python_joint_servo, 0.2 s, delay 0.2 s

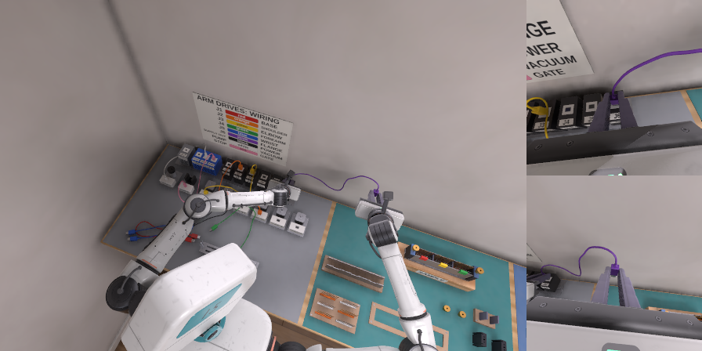R joints 122 66 -102 102 -106 62 42, 622 -358 383, 79 0 -61, 0 -100 0, 17. L joints 90 -6 -109 52 57 -56 -103, 712 -45 125, 70 0 -71, 1 -100 0, 17. Torso joints 387. Base. Camera 54 -135 1274, 48 16 -86, 35 -93 3
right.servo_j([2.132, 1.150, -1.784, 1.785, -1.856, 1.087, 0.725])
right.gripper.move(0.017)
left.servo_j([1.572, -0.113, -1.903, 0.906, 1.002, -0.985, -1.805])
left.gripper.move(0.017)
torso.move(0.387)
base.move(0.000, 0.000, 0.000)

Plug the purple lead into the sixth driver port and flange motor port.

right.servo_j([2.131, 1.149, -1.785, 1.783, -1.856, 1.086, 0.725])
right.gripper.move(0.000)
left.servo_j([1.552, -0.117, -1.910, 0.896, 0.987, -0.972, -1.796])
left.gripper.move(0.000)
